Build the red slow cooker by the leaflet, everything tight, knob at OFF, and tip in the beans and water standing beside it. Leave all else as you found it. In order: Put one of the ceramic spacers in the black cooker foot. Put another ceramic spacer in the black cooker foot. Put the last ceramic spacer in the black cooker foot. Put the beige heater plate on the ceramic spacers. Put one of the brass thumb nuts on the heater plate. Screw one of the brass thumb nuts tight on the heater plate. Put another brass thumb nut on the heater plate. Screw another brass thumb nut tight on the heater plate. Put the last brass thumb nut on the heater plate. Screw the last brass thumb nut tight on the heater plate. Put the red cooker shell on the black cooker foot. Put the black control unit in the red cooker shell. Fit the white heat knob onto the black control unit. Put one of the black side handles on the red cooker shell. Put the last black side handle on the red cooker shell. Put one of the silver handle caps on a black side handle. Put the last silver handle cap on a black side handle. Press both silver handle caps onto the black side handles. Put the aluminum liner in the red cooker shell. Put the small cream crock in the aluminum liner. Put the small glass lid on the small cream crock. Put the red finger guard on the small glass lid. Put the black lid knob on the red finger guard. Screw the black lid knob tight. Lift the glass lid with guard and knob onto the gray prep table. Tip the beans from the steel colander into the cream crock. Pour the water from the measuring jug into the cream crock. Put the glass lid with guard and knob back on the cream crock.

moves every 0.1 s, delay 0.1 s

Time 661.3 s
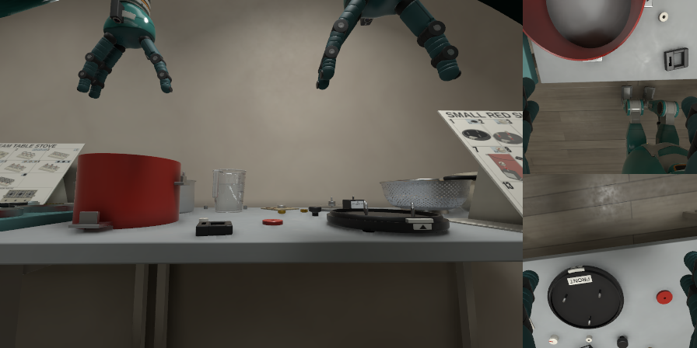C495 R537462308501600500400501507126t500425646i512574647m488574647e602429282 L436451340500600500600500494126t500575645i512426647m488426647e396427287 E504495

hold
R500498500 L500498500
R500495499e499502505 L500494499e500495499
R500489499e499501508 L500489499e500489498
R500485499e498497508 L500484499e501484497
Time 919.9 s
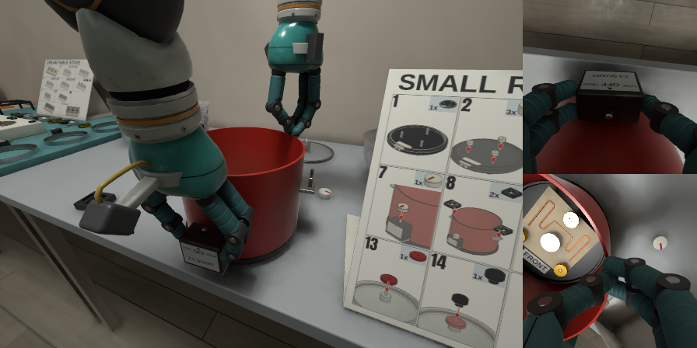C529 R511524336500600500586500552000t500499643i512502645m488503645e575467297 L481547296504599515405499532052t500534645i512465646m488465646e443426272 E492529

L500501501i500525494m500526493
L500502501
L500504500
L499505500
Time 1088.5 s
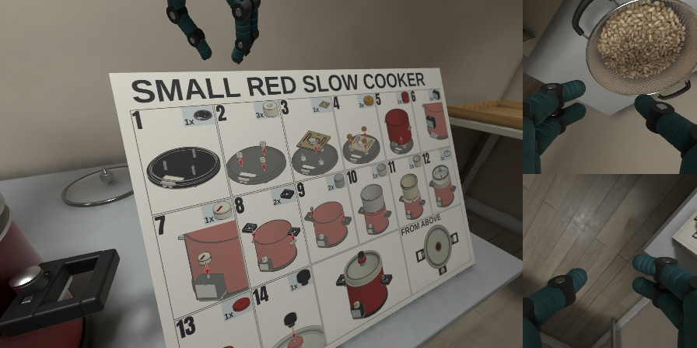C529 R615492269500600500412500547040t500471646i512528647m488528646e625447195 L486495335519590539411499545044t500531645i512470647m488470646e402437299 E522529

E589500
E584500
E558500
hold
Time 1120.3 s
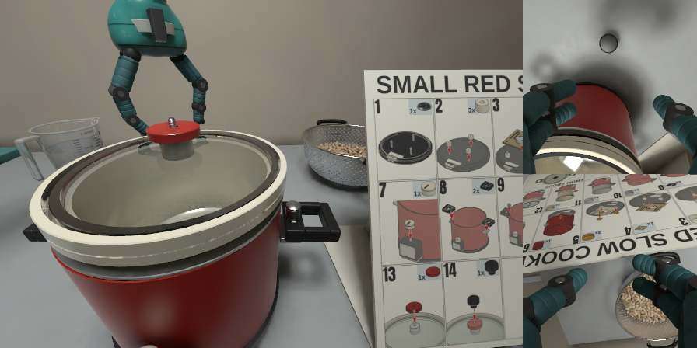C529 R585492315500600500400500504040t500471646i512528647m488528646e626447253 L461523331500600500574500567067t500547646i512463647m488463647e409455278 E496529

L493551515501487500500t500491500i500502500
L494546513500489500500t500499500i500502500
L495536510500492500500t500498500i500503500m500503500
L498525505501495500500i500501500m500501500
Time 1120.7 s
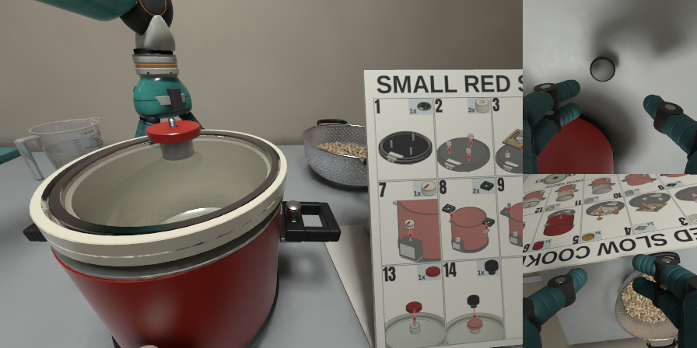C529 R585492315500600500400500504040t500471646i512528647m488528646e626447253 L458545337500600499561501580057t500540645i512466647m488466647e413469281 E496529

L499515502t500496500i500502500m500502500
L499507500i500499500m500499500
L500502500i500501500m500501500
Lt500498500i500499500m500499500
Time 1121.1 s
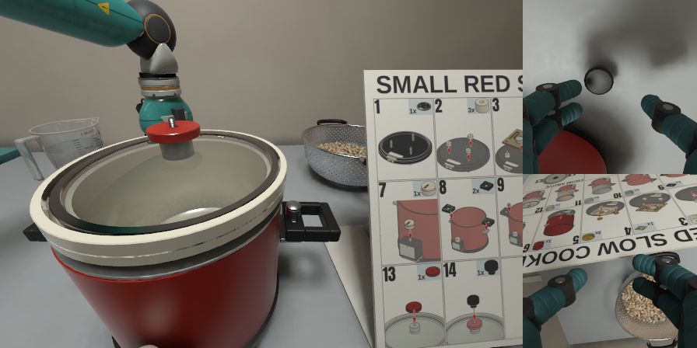C529 R585492315500600500400500504040t500471646i512528647m488528646e626447253 L457549338499600500559500581052t500536646i512467647m488467647e413471281 E496529

hold
L499503499
L495509497
L493516496
L494519497
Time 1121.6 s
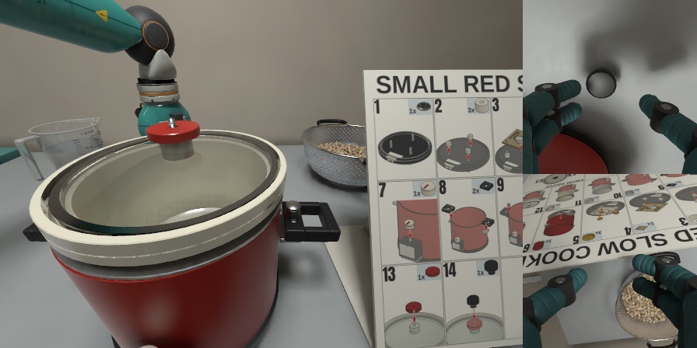C529 R585492315500600500400500504040t500471646i512528647m488528646e626447253 L456552337499600500559500581052t500536646i512466647m488466647e413472281 E496529

L497520499500501499500
L499517500
L500512500500500500500
hold
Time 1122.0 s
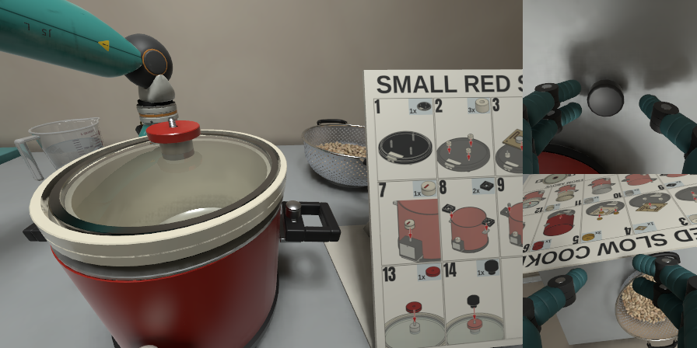C529 R585492315500600500400500504040t500471646i512528647m488528646e626447253 L455560336500600500560500580052t500536646i512466647m488466647e413477280 E496529

hold
hold
L500500500t500491500i500509500m500509500
Lt500488500i500512500m500512500
Lt500497500i500501500m500501500
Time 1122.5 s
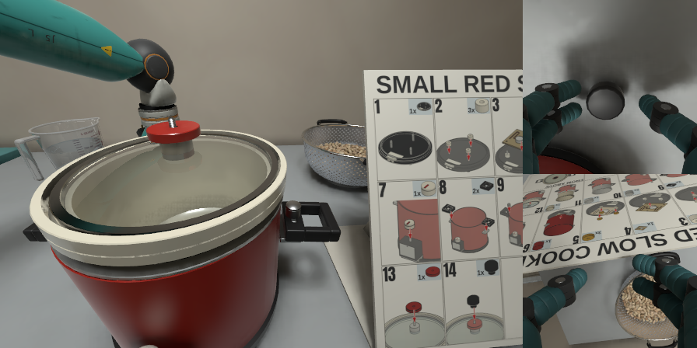C529 R585492315500600500400500504040t500471646i512528647m488528646e626447253 L455561336500600500560500580044t500531646i512470647m488470647e413477280 E496529

Lt500492498i500506498m500507498
Lt500496500i500504500m500504500
Lt500491497i500508498m500508498
Lt500484494i500513496m500513496
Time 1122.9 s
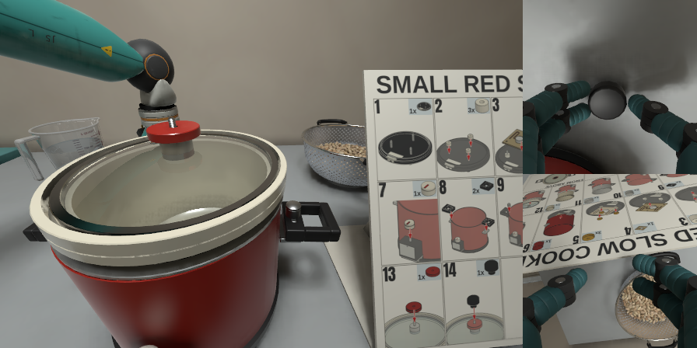C529 R585492315500600500400500504040t500471646i512528647m488528646e626447253 L455561336500600500560500580031t500524645i512476646m488476646e413477280 E496529

Lt500482493i500514496m500515495
Lt500487495i500510497m500512496
Lt500488496i500509498m500511497
Lt500489497i500508498
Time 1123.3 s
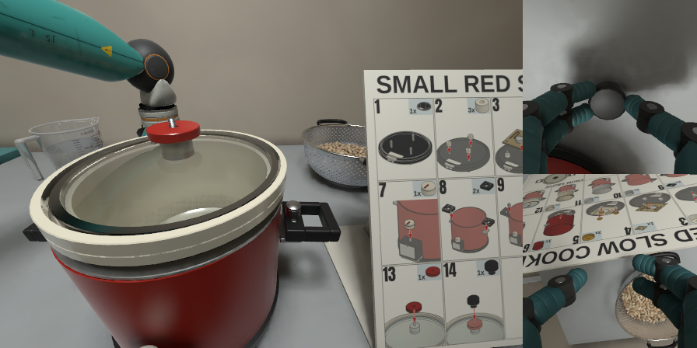C529 R585492315500600500400500504040t500471646i512528647m488528646e626447253 L455561336500600500560500580025t500521644i512480645m488478646e413477280 E496529

Lt500490497i500507498m500510497
hold
L500494500t500491497i500506498m500508498
L500484500t500492498i500505499
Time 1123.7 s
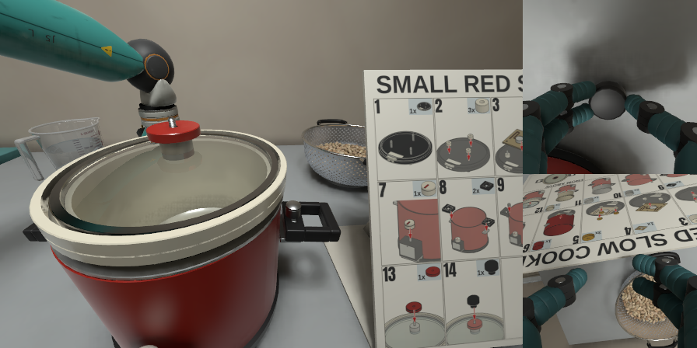C529 R585492315500600500400500504040t500471646i512528647m488528646e626447253 L455560336500600500560500580026t500522644i512480646m488478646e413477280 E496529

L501471499500498500500m500507498
L502459496500495500500
L504449492500491500500t500493498i500505499
L506443488499487500500t500494498i500504499m500506499
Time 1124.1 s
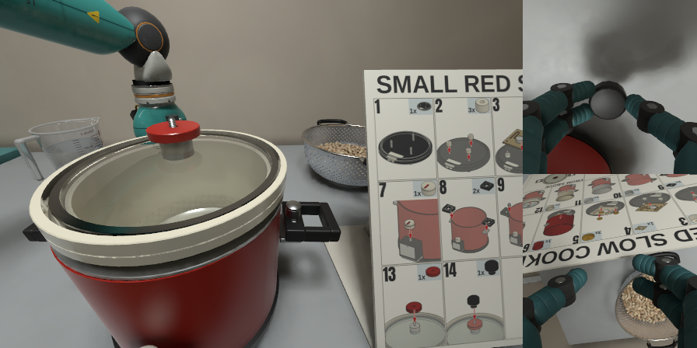C529 R585492315500600500400500504040t500471646i512528647m488528646e626447253 L456546335500600501555499583026t500522645i512479646m488478646e409467279 E496529

L508441487499485500500
L509440486499484500500t500493498
L509442485499484500500t500491498i500506499m500508498e498466494
L510445483499484501500t500492498e500467494
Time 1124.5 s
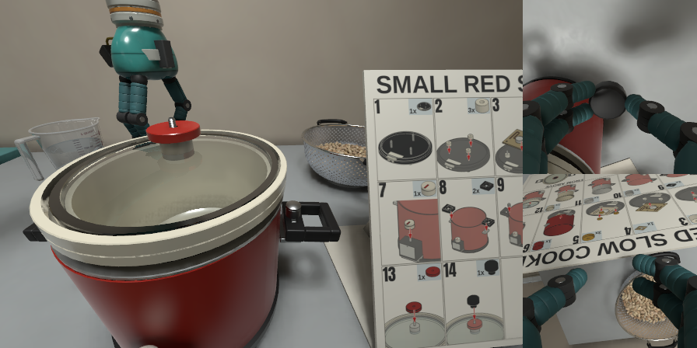C529 R585492315500600500400500504040t500471646i512528647m488528646e626447253 L459524330500600500538499592026t500522645i512479646m488478646e407457278 E496529

L515452476499484501500i500505499e501470494
L522463465499484500500t500495499i500503499m500505499
L527469458500483500500t500496499i500502499
L529474453500483500500t500497499i500501499m500503499
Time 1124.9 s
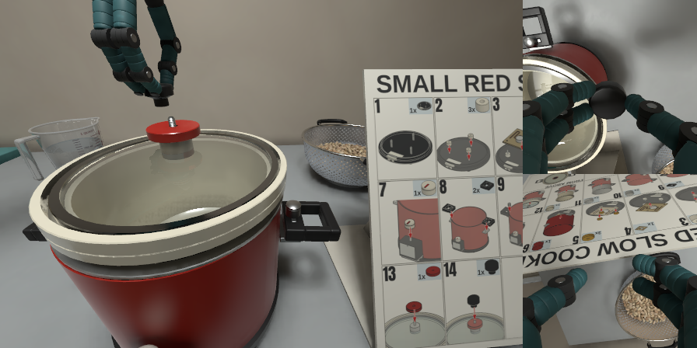C529 R585492315500600500400500504040t500471646i512528647m488528646e626447253 L467502318500600500512500599027t500522645i512479646m488478647e406441274 E496529

L529480454499484500500t500498499i500501500
L527486458499486500500t500499499m500502499
L521495467499489500500t500498499m500503499
L513504479499493500500t500496499i500502499m500504499
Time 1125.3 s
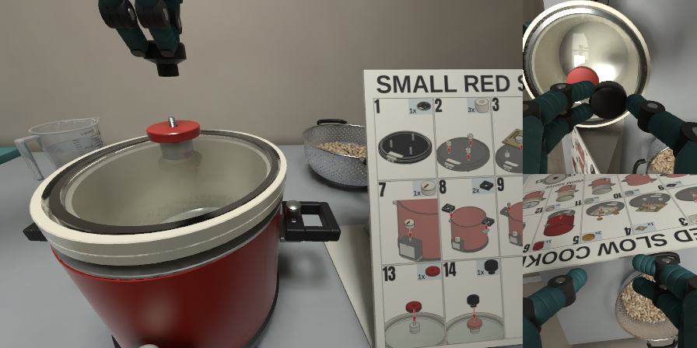C529 R585492315500600500400500504040t500471646i512528647m488528646e626447253 L478494301500600501492499600028t500523645i512479646m488478646e409436273 E496529

L506508490499496500500t500494499i500503499m500505499
L502505497
hold
L500500500t500496499
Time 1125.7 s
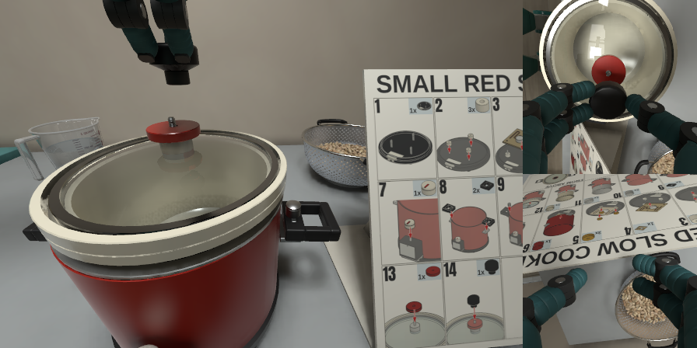C529 R585492315500600500400500504040t500471646i512528647m488528646e626447253 L482496295500600500485500599027t500522645i512479646m488478646e410435274 E496529

Lt500497499i500502500m500504499
L499503500t500498499i500501500m500503499
L496508499
L494511499
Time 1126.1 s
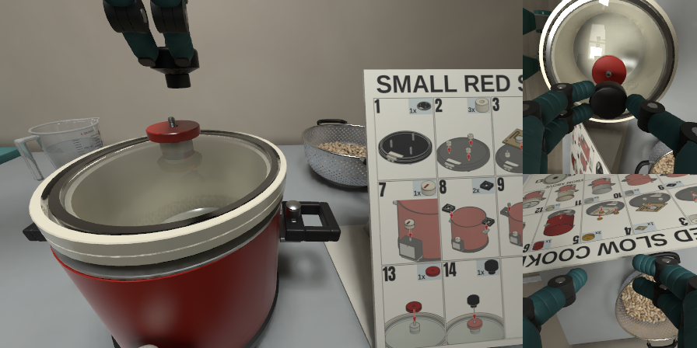C529 R585492315500600500400500504040t500471646i512528647m488528646e626447253 L481497295500600500485500599028t500523645i512479647m488478646e410435274 E496529

L494510499
L496508499t500496499
L498507500m500504499
L499507500i500502499
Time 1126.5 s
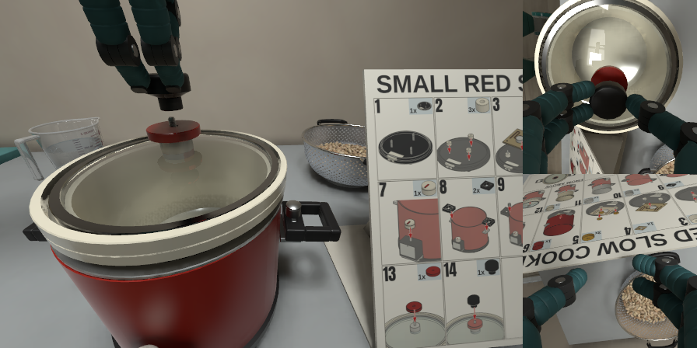C529 R585492315500600500400500504040t500471646i512528647m488528646e627447253 L479501294500600500485500599027t500523645i512479647m488478646e408437273 E496529

L500508500
L500506500
L500503500
Lt500496499
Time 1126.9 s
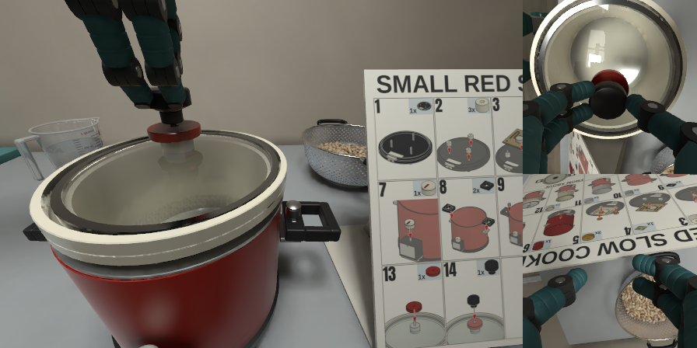C529 R585492315500600500400500504040t500471646i512528647m488528646e627447253 L479503294500600500485500599027t500523645i512479646m488478646e408439274 E496529

Lt500494499i500503500m500505499
Lt500493498i500504499m500506498
L501502501500514500500
L501502501500537500500t500495498m500506499e500505502
L501502501500554500500m500505499
L501502501500560500500t500495499m500506499
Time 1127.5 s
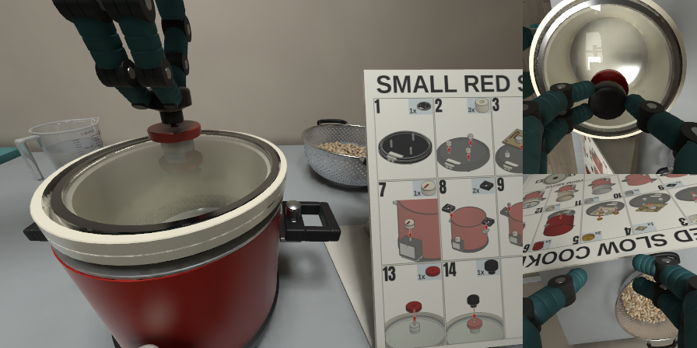C529 R585492315500600500400500504040t500471646i512528647m488528646e627447253 L479503295500600500519500598026t500522645i512479646m488478646e408441275 E496529

L501502500500560499500t500494498i500505499m500507498
L501502500499560499500t500492498i500506499m500508498e500508502
L502502500500561500500
L502502499500561500500t500493498i500505499
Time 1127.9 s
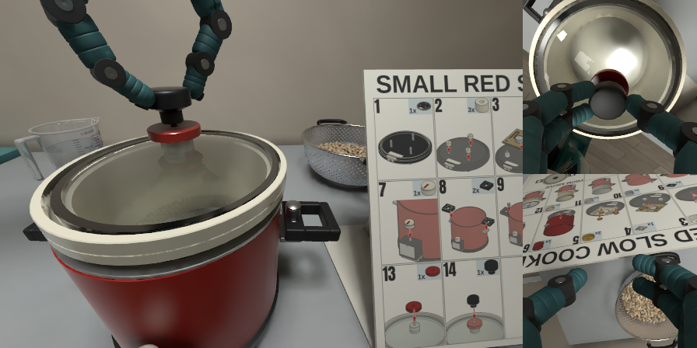C529 R585492315500600500400500504040t500471646i512528647m488528646e627447253 L480504295500600500588500548026t500522645i512479646m488478646e408444276 E496529

L501502499500561500500m500507499
L501502499500561500500t500494499m500506499
L500502499500562500500t500495499i500504499e499508502
L500502499499561499500m500505499
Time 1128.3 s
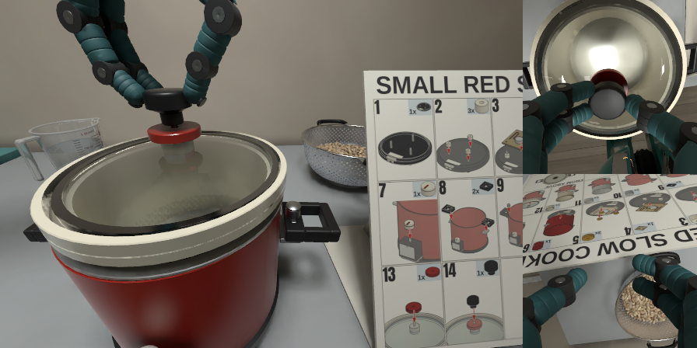C529 R585492315500600500400500504040t500471646i512528647m488528646e626447253 L480504294500600500596500473026t500522645i512479646m488478646e408448277 E496529

L500502499499560499500t500496499i500503499
L500502499500560500500t500497499i500502499m500504499
L499502499500560500500i500501500m500503499e500506501
L499502499500561500500t500497499
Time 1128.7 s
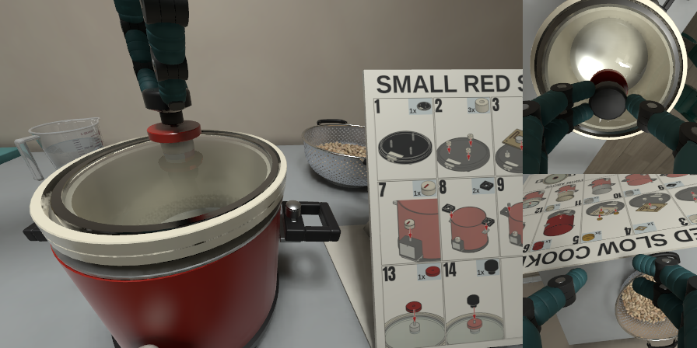C529 R585492315500600500400500504040t500471646i512528647m488528646e627447253 L480504294500600500530500405027t500522645i512479646m488478646e408452277 E496529

L499502499499561500500t500495499i500503500m500504499
L499502500499560500500t500494498i500505499m500506499
L499502500499561500500t500493498e499506500
L499502500500562499500t500494498i500504499
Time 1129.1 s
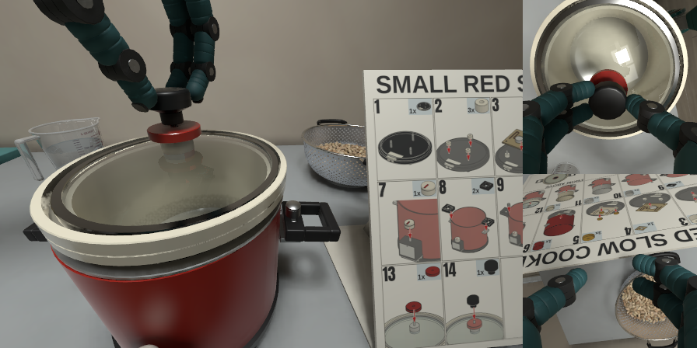C529 R585492315500600500400500504040t500471646i512528647m488528646e626447253 L479504294500600500446500416026t500522645i512479646m488478646e407455278 E496529

L499501500500549500500t500497499i500502499m500503499
L499501501500526500500t500500501i500499500m500499500
L499500501500510500500t500502500i500498500m500498500
Lt500503500i500497500m500497500
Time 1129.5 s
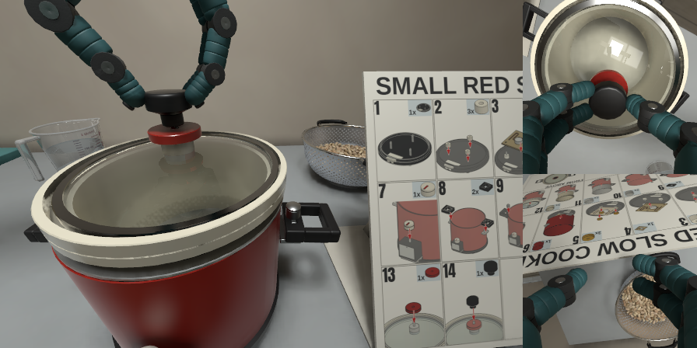C529 R585493315500600500400500504040t500471646i512528647m488528646e626447253 L479504294500600500409500459028t500523646i512478646m488477646e407456278 E496529

L500500500t500504499i500496500m500496500
Lt500504500i500496500m500496500
hold
L500500499500487500500i500498500
